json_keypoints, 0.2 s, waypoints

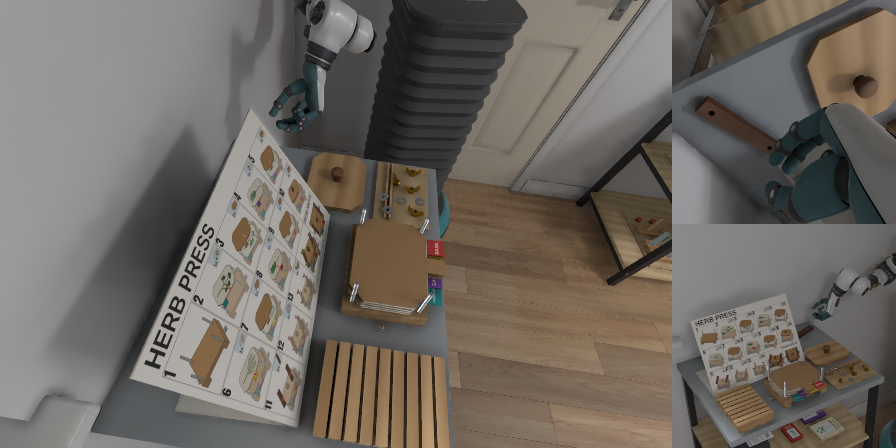R 387 -488 140, 40 -82 -41, 14 49 -86, 14, tips 15 33 124, 24 61 125, 6 61 126, -10 40 66, -22 39 59. Base. Camera 1023 -430 608, -59 9 -80, 5 100 8
{"arm": {"points": [339.2, -389.8, 189.2, 385.1, -496.5, 154.9, 389.7, -480.0, 126.1], "thumb": [15.5, 32.7, 124.2], "index": [23.9, 61.2, 125.5], "middle": [6.0, 61.3, 125.6], "ring": [-10.1, 40.4, 65.7], "little": [-21.6, 39.3, 59.1]}, "base": [0.0, 0.0, 0.000]}

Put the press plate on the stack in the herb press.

{"arm": {"points": [341.6, -387.3, 188.2, 383.9, -496.8, 156.2, 390.9, -476.7, 121.9], "thumb": [15.5, 27.7, 124.2], "index": [23.9, 66.2, 125.5], "middle": [6.0, 66.3, 125.6], "ring": [-10.1, 40.4, 65.8], "little": [-21.3, 39.3, 59.1]}, "base": [-0.1, -0.3, 0.000]}
